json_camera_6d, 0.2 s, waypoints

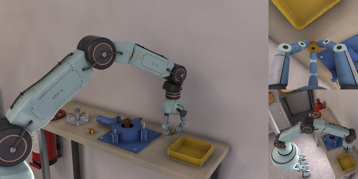R 153 173 1240, -1 95 32, -99 -5 13, 22, tips 0 -19 146, 16 9 146, -16 10 146. Base. Camera 606, 0 -95 -32
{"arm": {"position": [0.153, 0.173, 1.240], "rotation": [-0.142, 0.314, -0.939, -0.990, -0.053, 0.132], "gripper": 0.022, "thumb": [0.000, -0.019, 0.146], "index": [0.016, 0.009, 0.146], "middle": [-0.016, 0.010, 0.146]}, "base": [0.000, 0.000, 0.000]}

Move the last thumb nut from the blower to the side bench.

{"arm": {"position": [0.154, 0.191, 1.244], "rotation": [-0.151, 0.312, -0.938, -0.988, -0.053, 0.142], "gripper": 0.007, "thumb": [0.000, -0.005, 0.140], "index": [-0.003, -0.001, 0.136], "middle": [0.003, -0.002, 0.136]}, "base": [0.000, 0.000, 0.000]}
